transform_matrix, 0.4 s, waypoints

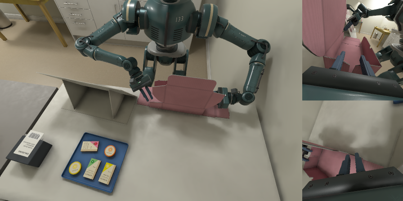R 453 -47 85, 46 54 -70, 45 -82 -34, 16. L 395 252 77, -3 -98 -19, -100 3 -1, 46. Base. Camera 891 44 738, -54 -10 -83, -16 99 -1
right matrix: 0.766 0.449 0.460 0.453 0.157 -0.825 0.543 -0.047 0.623 -0.344 -0.703 0.085; gripper: 0.016
left matrix: -0.021 -0.999 -0.030 0.395 -0.190 0.033 -0.981 0.252 0.982 -0.015 -0.191 0.077; gripper: 0.046
base: 0.000 0.000 0.000

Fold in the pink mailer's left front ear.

right matrix: 0.770 0.439 0.463 0.458 0.140 -0.824 0.549 -0.045 0.623 -0.358 -0.696 0.084; gripper: 0.000
left matrix: -0.011 -1.000 -0.029 0.395 -0.207 0.031 -0.978 0.253 0.978 -0.005 -0.207 0.068; gripper: 0.048
